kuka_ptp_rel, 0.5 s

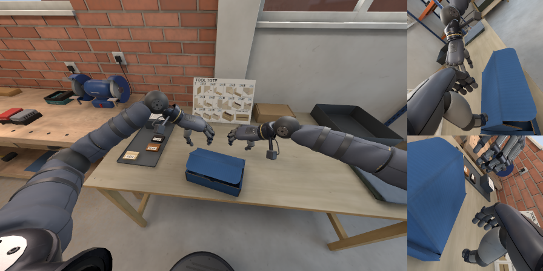R joints 83 41 -92 97 -90 38 150, 578 -58 156, 29 7 -95, 18 98 13, 56, tips 15 11 124, 21 82 125, 4 82 125, -13 82 121, -27 85 109. L joints 58 45 -47 108 91 -71 -26, 500 107 220, 7 -14 -99, -22 97 -15, 54, tips 15 -12 124, 21 -81 125, 4 -81 125, -12 -82 122, -27 -84 109. Torso joints 716. Base. Head 11 43. Camera 131 17 613, 72 14 -68, 20 -98 0

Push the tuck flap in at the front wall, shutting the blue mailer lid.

R: PTP_REL {A1 -10.69, A2 -2.59, A3 -1.60, A4 -4.99, A5 -14.10, A6 -14.30, A7 -0.48}
R: GRIP(56.2)
L: PTP_REL {A1 -7.75, A2 0.39, A3 -1.08, A4 18.74, A5 -26.53, A6 10.45, A7 33.46}
L: GRIP(53.7)
